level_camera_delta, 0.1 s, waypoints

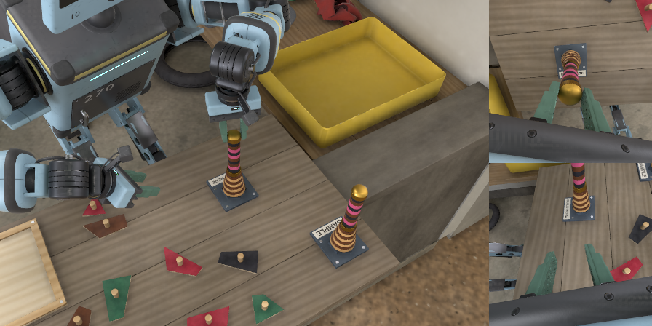R -205 846 618, 52 71 48, 68 0 -74, 41. L -14 798 725, 1 100 1, -98 1 -21, 33. Base. Camera 1033, 1 78 63, 100 -1 0

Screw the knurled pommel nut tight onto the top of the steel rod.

R501500500500500499500 L501504500500501500491 B500501500
